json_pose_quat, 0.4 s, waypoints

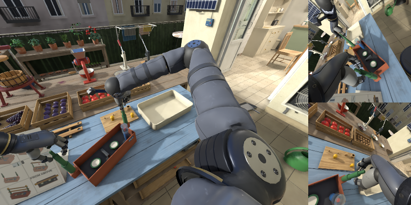R 571 -285 240, -1 -1 -100, 78 -63 0, 26, tips 15 26 124, 23 67 125, 6 68 125, -10 40 66, -21 39 60. L 518 47 242, 0 0 -100, -2 100 0, 26, tips 15 -26 124, 24 -67 125, 6 -68 125, -10 -40 66, -22 -39 60. Base. Head -46 40. Camera 109 -61 679, 53 -55 -65, -72 -69 0
{"right": {"position": [0.571, -0.285, 0.240], "rotation": [0.001, 0.903, 0.430, -0.005], "gripper": 0.026, "thumb": [0.015, 0.026, 0.124], "index": [0.023, 0.067, 0.125], "middle": [0.006, 0.068, 0.125], "ring": [-0.010, 0.040, 0.066], "little": [-0.021, 0.039, 0.060]}, "left": {"position": [0.518, 0.047, 0.242], "rotation": [0.000, 0.008, -1.000, -0.002], "gripper": 0.026, "thumb": [0.015, -0.026, 0.124], "index": [0.024, -0.067, 0.125], "middle": [0.006, -0.068, 0.125], "ring": [-0.010, -0.040, 0.066], "little": [-0.022, -0.039, 0.060]}, "base": [0.000, 0.000, 0.000], "head": [-0.803, 0.706]}

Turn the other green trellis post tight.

{"right": {"position": [0.571, -0.288, 0.241], "rotation": [-0.001, 0.743, 0.669, -0.005], "index": [0.023, 0.066, 0.125]}, "left": {"position": [0.516, 0.046, 0.243], "rotation": [0.003, 0.282, -0.959, -0.001], "gripper": 0.027, "thumb": [0.015, -0.027, 0.124], "little": [-0.021, -0.039, 0.059]}}
